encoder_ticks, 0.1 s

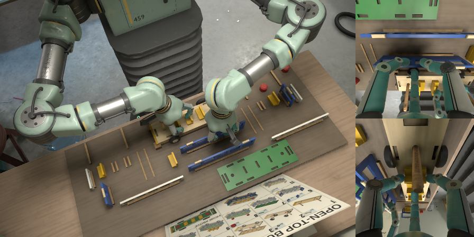R joints 84 32 -102 124 -124 73 105, 377 -33 76, 0 33 -95, -86 48 17, 43, tips 0 -33 146, 29 19 146, -18 10 143. L joints 88 21 -100 100 -123 96 -10, 479 60 89, 0 0 -100, 50 -87 0, 26, tips 0 21 146, 18 -10 146, -18 -10 147. Torso joints 428. Base. Camera 781 -131 914, -44 9 -89, 38 92 -9
3004,2409,892,3463,632,2877,3241,43,0,-33,146,29,19,146,-18,10,143,3052,2292,915,3185,650,3142,1931,26,0,21,146,18,-10,146,-18,-10,147,428,0,0,2048

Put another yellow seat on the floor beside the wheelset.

3004,2410,892,3464,631,2877,3241,61,0,-40,146,37,22,146,-31,18,145,3035,2291,908,3179,638,3127,1937,26,0,21,147,18,-11,147,-18,-10,147,428,0,0,2048
